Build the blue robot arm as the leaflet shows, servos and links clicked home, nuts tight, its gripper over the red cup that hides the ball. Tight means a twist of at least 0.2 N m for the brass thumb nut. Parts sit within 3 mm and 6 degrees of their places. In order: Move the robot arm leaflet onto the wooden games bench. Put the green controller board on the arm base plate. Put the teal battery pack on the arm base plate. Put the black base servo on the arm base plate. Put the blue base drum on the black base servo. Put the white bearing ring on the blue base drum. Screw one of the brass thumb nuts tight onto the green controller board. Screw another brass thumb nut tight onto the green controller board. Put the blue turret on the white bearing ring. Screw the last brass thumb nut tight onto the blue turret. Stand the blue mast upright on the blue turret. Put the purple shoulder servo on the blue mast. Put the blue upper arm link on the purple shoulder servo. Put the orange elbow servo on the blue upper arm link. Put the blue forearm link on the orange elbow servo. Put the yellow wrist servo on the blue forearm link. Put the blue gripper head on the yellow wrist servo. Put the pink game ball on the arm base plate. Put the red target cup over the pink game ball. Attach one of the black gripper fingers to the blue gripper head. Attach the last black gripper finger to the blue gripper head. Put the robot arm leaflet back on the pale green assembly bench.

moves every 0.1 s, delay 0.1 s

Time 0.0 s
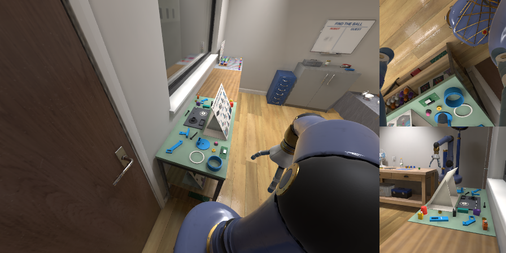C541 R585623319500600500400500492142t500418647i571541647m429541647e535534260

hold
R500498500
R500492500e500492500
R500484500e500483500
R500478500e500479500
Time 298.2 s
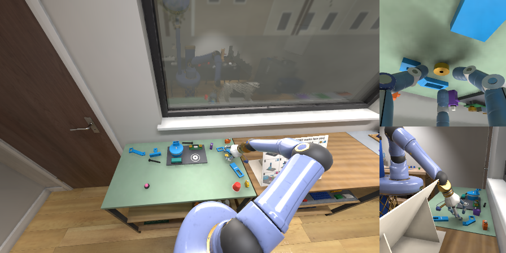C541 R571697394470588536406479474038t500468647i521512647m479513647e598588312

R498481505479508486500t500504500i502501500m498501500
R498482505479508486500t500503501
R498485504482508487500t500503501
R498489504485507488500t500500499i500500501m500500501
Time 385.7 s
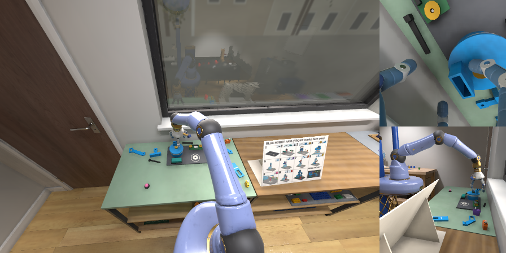C541 R479681417499597523417512445084t500450647i543525647m457525647e518586339

hold
hold
hold
R499500499
R497500497
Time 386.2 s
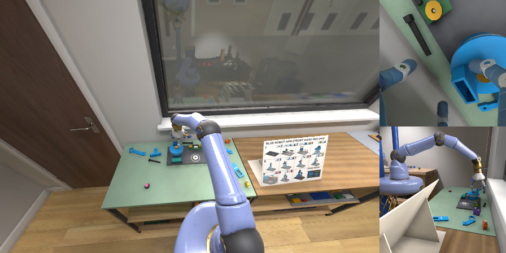C541 R479682417499597523418512445084t500450647i543525647m457525647e518587340

R496501496
R496501496
R496501496
R497500495
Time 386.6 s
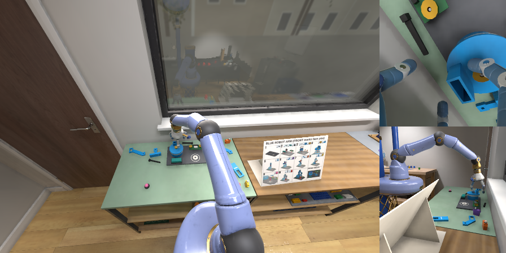C541 R478683416499597523418512445083t500450647i543522647m457525647e517586339

R498500494i500505499
R498500494
R497499494i502507500
R496499494i502509500
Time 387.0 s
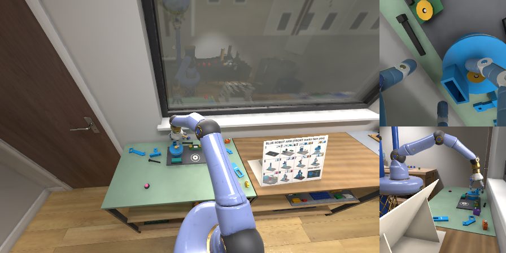C541 R477683414499597523418512445081t500450647i542520646m457525647e517585339

R495499494i502509500
R494500495i502510500
R493500496i499508500
R494500497
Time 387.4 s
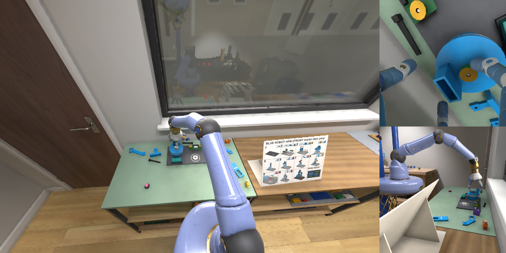C541 R476683412499597523418512444086t500450647i546526646m457525647e517583338

R495499499i497501500
R495499500i498496500
R494500500i499495500
R495500501
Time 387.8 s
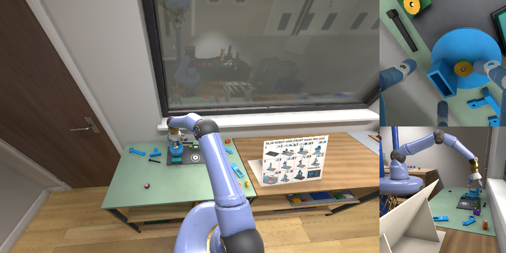C541 R473683411499597523418512445086t500450647i544530646m457525647e515584338

R495500503i498496500
R495500503
R496500504i496496501
R498499505
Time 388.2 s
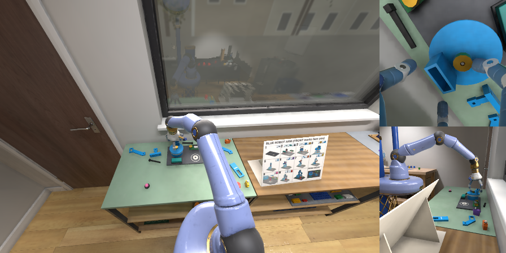C541 R471683412499597523417512445085t500450647i545526646m457525647e514585338

R499499505
R499500506i495496500
R500501507
R501500507i494494499
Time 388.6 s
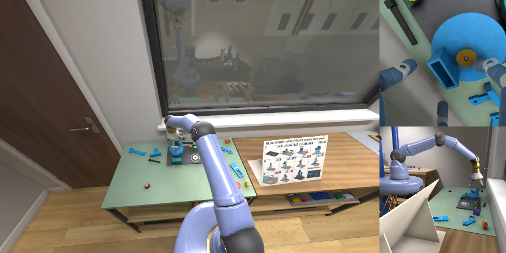C541 R470683414499597522417512445086t500450647i546528647m457525647e513588339

Ri495493499
hold
Ri500496500
Ri501496500
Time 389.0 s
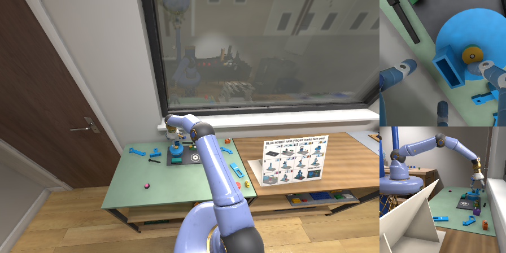C541 R470683415499597523417512445081t500450647i539524646m457525647e513589339

R501499501i502497500
R495493500i503497500
R490488500i503497500
R492491499i503499500
Ri502503500
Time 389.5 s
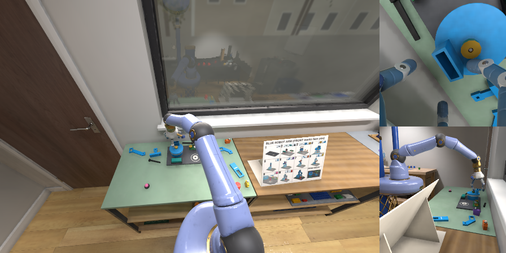C541 R467680415499597523417512445082t500450647i542522646m457525647e511589339

R500500500
hold
R502499499i500501500
R513498495
